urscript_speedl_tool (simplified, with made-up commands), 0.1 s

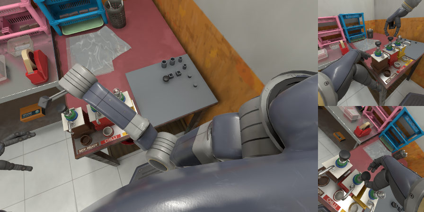R -279 528 303, -1 100 0, -60 0 80, 34, tips 15 21 124, 24 70 126, 6 71 125, -10 40 66, -21 39 59. L -462 572 96, 55 79 26, 8 26 -96, 96, tips 15 12 123, 21 -106 124, 4 -106 125, -13 -107 122, -28 -104 102. Base. Head -22 64. Camera 764, 0 90 44, 100 0 0

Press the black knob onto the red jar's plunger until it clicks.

right: speedl(in_tool([0.000, 0.000, 0.000, 0.00, 0.00, 0.00]), a=5)
right: rq_move(187)
right: set_thumb([0.000, 0.010, 0.000])
right: set_index([0.000, -0.019, 0.000])
right: set_middle([0.000, -0.015, 0.000])
right: set_ring([0.000, 0.000, 0.000])
right: set_little([0.000, 0.000, 0.000])
left: speedl(in_tool([0.000, 0.000, 0.000, 0.00, 0.00, 0.00]), a=5)
left: rq_move(0)
left: set_thumb([0.000, 0.000, 0.000])
left: set_index([0.000, 0.000, 0.000])
left: set_middle([0.000, 0.000, 0.000])
left: set_ring([0.000, 0.000, 0.000])
left: set_little([0.000, 0.000, 0.000])
set_base([0.000, 0.000, 0.00])
set_head([0.00, 0.00])
